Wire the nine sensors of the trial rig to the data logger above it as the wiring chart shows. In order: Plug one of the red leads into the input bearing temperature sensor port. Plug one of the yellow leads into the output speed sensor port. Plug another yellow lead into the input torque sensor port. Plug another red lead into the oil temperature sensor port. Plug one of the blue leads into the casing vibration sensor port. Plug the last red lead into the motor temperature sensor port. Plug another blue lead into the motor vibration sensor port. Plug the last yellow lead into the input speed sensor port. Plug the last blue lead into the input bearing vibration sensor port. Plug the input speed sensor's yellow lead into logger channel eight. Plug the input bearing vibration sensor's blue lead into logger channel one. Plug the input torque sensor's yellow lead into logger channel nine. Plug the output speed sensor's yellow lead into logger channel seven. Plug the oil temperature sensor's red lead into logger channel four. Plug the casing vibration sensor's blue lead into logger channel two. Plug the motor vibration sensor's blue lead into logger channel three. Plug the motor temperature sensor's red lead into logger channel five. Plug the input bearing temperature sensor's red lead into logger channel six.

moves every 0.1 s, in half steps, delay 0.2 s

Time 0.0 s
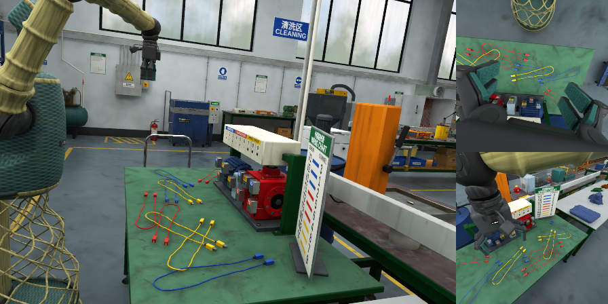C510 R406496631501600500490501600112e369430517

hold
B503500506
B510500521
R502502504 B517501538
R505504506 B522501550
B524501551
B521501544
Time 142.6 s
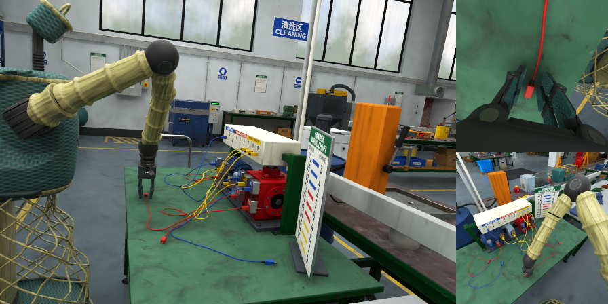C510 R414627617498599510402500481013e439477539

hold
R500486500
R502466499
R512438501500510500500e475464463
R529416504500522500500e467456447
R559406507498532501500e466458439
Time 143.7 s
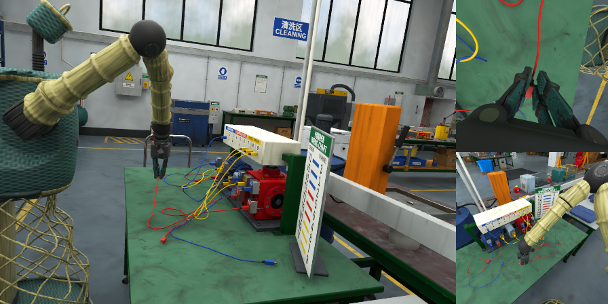C510 R437595620502599510403499525013e428463520

R606418513499562498500e477470511
R606418513499562498500e478470519
R605418514499560498500e482474527
R605418514499558498500e487478533
R606420513500554500500e492484537
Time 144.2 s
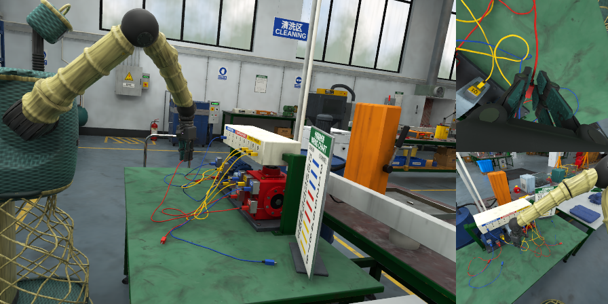C510 R463575623507599508428500570013e422456523

R605426515500548500500e499492543
R602444517499538498500e509506547
R591468518499528498500e517514548
R567492514499516498500e518518538
R541504511e514516524
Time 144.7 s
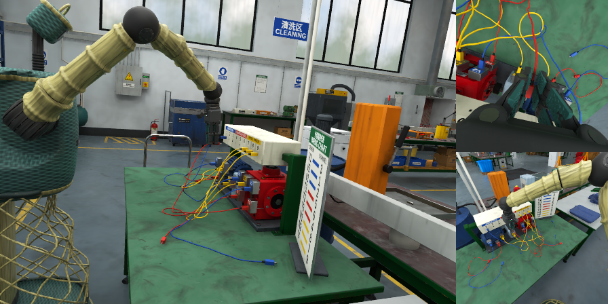C510 R493555628509600504467499594013e424456534

R516506506e507508510
Re501500502
R498500501
hold
hold
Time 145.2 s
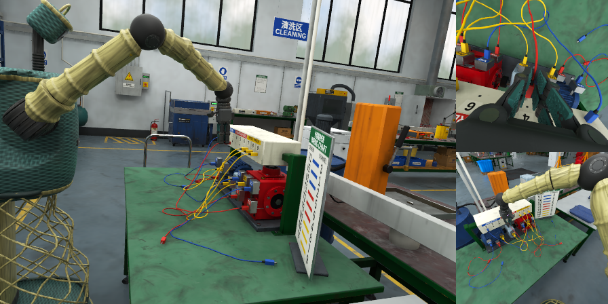C510 R498556629510599503469500595013e426458537

R502500504
R505500506
R507500510
R507500510
R507500510
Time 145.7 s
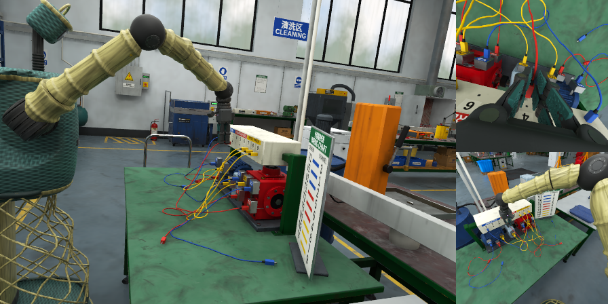C510 R499556631510599503469500595013e426459539

R508500507
R508500507500502500500
R510498506
R509498505
R509500505
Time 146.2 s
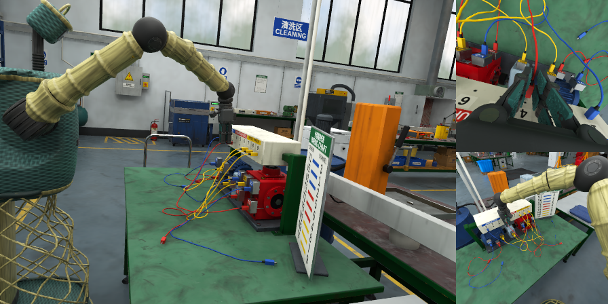C510 R501556633509600503470500595013e427460541

R511500504
R512500505
R513500505
R513500505
R513500505
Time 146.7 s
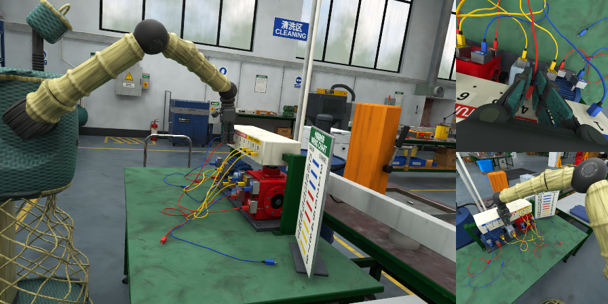C510 R504556634509600503470500595013e428461543

R518500505501500497500
R518502505
hold
hold
hold
